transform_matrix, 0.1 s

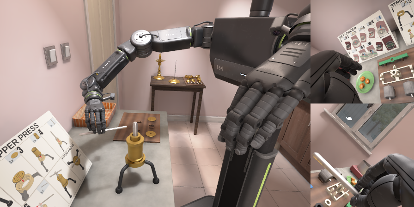R 596 -82 258, 4 53 -85, 5 85 53, 3, tips 13 31 105, 18 47 105, 3 46 106, -11 46 102, -23 42 92. L 453 345 473, 0 0 -100, -100 0 0, 81, tips 13 10 103, 18 -89 104, 3 -90 105, -11 -90 102, -24 -88 86. Base. Camera 669 479 599, -40 -82 -40, -91 42 4
right matrix: -0.998 0.053 0.037 0.596 0.065 0.847 0.528 -0.082 -0.003 0.529 -0.848 0.258; gripper: 0.003; thumb: 0.013 0.031 0.105; index: 0.018 0.047 0.105; middle: 0.003 0.046 0.106; ring: -0.011 0.046 0.102; little: -0.023 0.042 0.092
left matrix: 0.000 -1.000 -0.002 0.453 -1.000 0.000 -0.001 0.345 0.001 0.002 -1.000 0.473; gripper: 0.081; thumb: 0.013 0.010 0.103; index: 0.018 -0.089 0.104; middle: 0.003 -0.090 0.105; ring: -0.011 -0.090 0.102; little: -0.024 -0.088 0.086
base: 0.000 0.000 0.000

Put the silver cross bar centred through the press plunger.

right matrix: -0.999 0.038 0.036 0.593 0.051 0.846 0.530 -0.082 -0.011 0.532 -0.847 0.258; gripper: 0.000; thumb: 0.013 0.038 0.102; index: 0.018 0.043 0.104; middle: 0.003 0.044 0.105; little: -0.023 0.043 0.092
left matrix: 0.000 -1.000 -0.002 0.453 -1.000 0.000 0.001 0.345 -0.001 0.002 -1.000 0.473
